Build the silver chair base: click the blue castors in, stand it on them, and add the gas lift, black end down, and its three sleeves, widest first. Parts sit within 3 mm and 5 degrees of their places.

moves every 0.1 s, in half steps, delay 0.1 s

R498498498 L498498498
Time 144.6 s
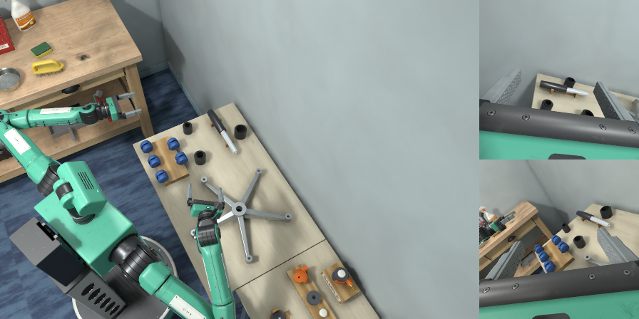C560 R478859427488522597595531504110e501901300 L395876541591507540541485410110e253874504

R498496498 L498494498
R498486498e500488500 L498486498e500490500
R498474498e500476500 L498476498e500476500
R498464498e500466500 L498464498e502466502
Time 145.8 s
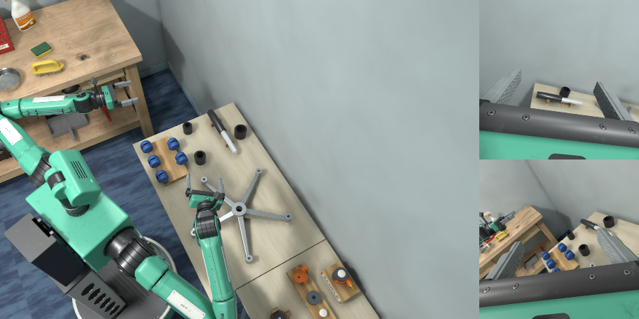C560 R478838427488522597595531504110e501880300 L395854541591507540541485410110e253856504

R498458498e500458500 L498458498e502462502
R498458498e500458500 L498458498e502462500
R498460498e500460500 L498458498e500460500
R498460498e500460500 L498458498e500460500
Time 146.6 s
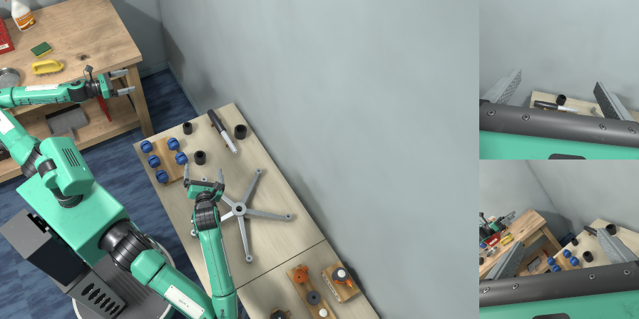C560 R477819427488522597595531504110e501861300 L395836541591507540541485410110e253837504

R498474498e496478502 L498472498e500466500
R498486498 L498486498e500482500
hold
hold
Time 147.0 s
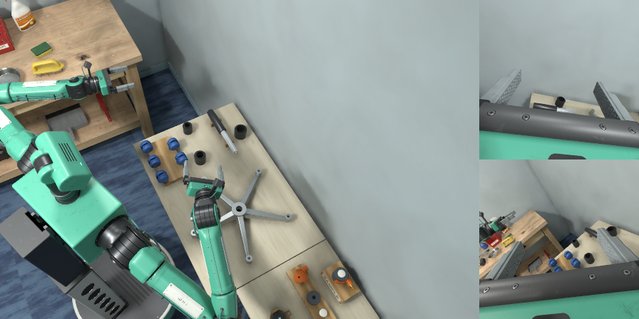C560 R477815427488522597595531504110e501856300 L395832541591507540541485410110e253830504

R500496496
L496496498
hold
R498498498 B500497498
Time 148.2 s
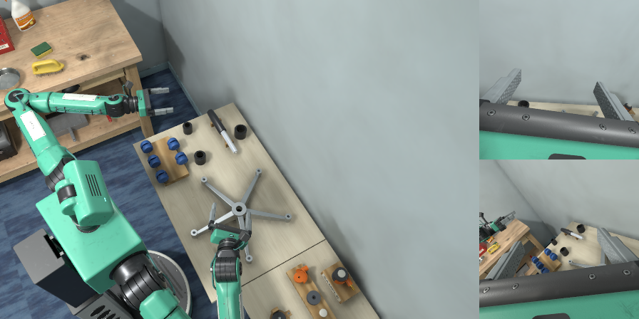C560 R506815380506522597594531487110e505857257 L445831508597507523524485404110e293830498

B494447457
B495454463
B497465472
B498477482
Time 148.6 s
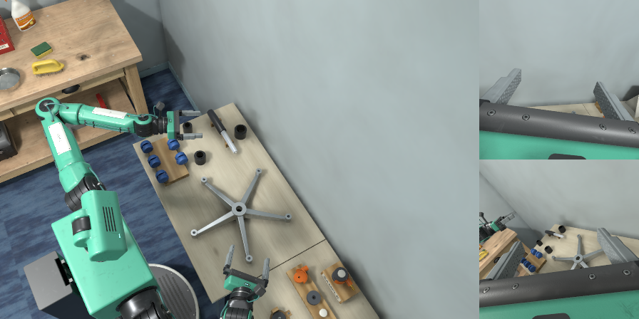C560 R520815345518522596592532476110e504857222 L475831479599507511512485402110e325829488

B499490492
hold
hold
hold
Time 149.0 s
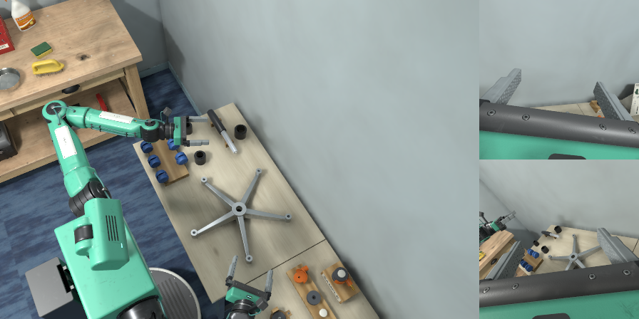C560 R521814340520522595591531474110e503855213 L479832475599507509510484402110e333829485

hold
hold
hold
hold
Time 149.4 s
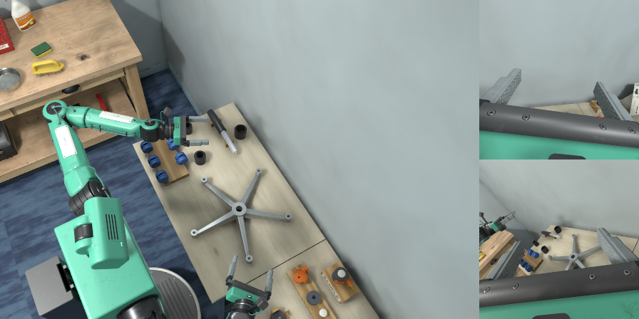C560 R521815340520522595591531474110e503856213 L480831474599507509510485402110e333830485

hold
L490512499500498502465
L480526498500498506500
L466550499499496512500
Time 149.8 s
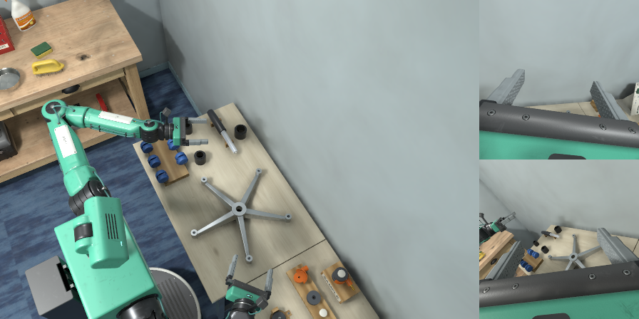C560 R521815340520522595591531474110e503856213 L478834475599508510511484402089e332828485

L454570502497492518500
L446582504496490522500
L442590503498490522500
L442592503498490522500
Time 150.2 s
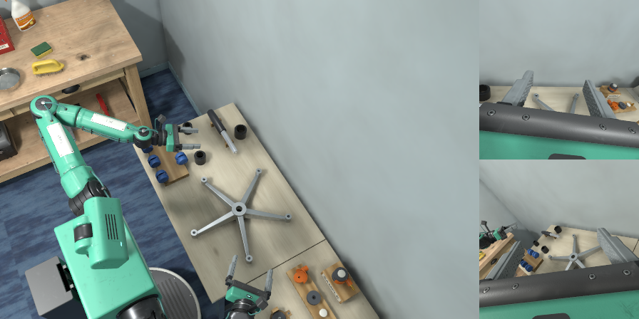C560 R521815340520522595591531474110e503856213 L468850476596522515519485403075e326817481

L442590503496490524500
L442590503496490524500
L442590503496490524500
L442590503496490524500
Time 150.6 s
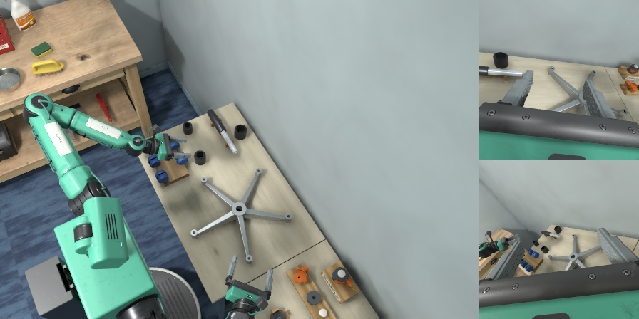C560 R521815340520522595591531474110e503856213 L456870476590538522529486405075e323810477

L442590501498492522500
L442590501498490522500
L440590503496490524500e506510504
L440590503496490524500e506514506
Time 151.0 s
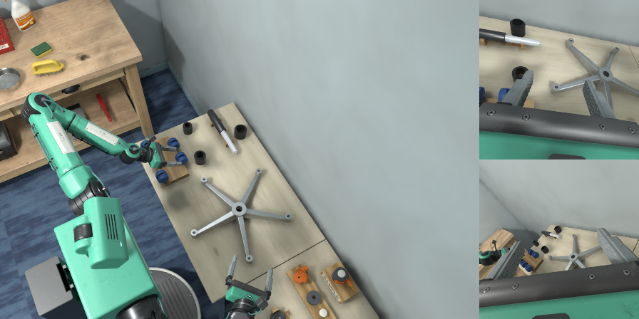C560 R521815340520522595591531474110e503856213 L443891477580554527538490408075e324808477

L442588503498490522500e511512513
L440588501496490524500e515516513
L442588501496490524500
L444584502496492522500
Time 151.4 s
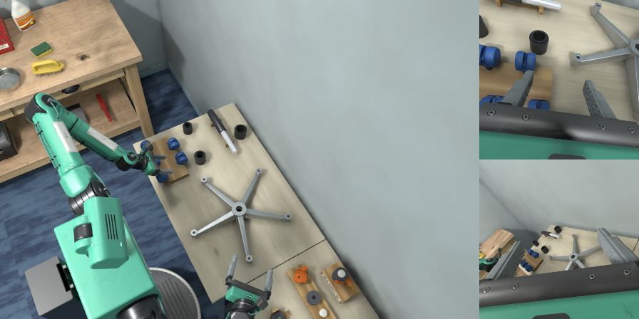C560 R521815340520522595591531474110e503856213 L430911478567567531546495411075e325811479

L448576502498492520500
L460556501499494514500
L474534500499496508500
L488514499500498506500
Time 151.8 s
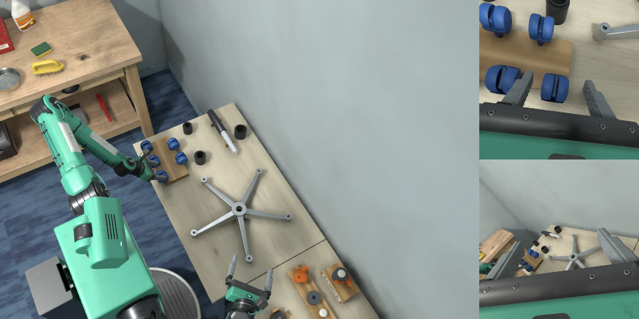C560 R521815340520522595591531474110e503856213 L421926478557576533550499414075e328817481

L496502498
hold
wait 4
L498496498
hold
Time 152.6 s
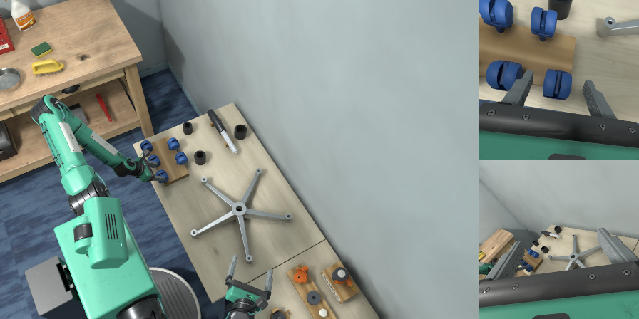C560 R521815340520522595591531474110e503856213 L420927478555577533551500414075e328818482

hold
hold
L500510500
L504522500
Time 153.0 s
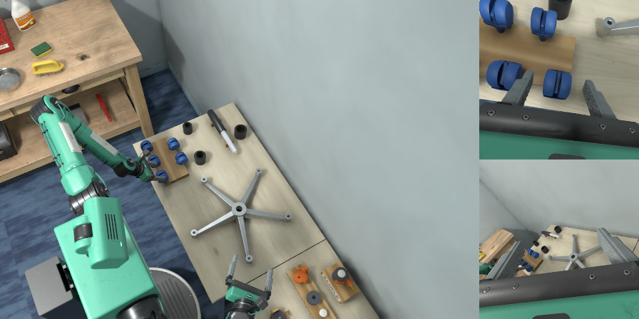C560 R521815340520522595591531474110e503856213 L420927478555577533551500414075e328818482

L508540503
L510552505500502498500
L509550507
L508540505
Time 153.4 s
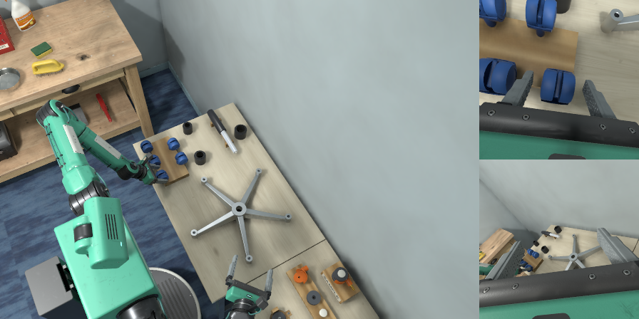C560 R521815340520522595591531474110e503856213 L422936479556576532550500413075e329827483

L506528502
L504520500
L502510500
hold
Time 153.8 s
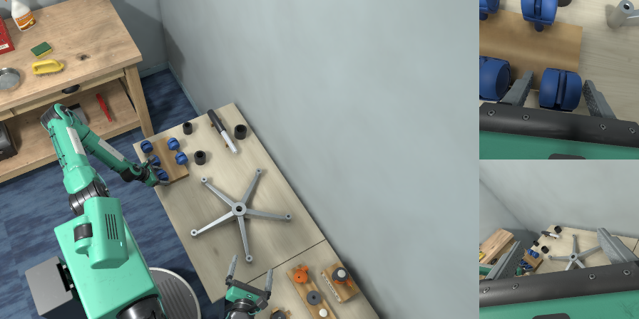C560 R521815340520522595591531474110e503856213 L424942480556576532550500413075e331834484

hold
L498498500500500500461
hold
hold
hold
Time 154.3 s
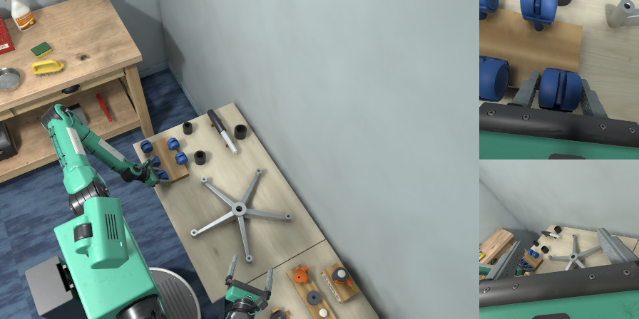C560 R521815340520522595591531474110e503856213 L424943480556576532550500413049e331834484

hold
hold
L498484498
L500466498
L506440496500502500500
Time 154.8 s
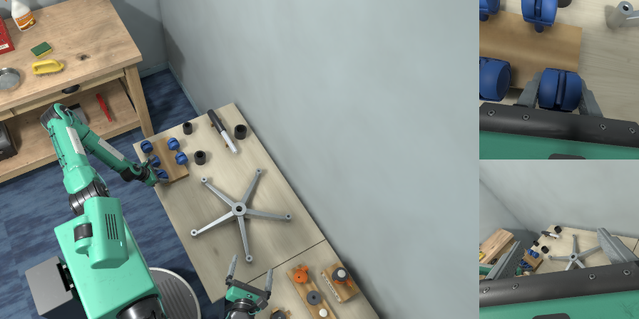C560 R521815340520522595591531474110e503856213 L424940480556576532550500413049e331833484

L519422493500504500500
L551436486500508500500
L584464481500514500500
L600486476500518500500
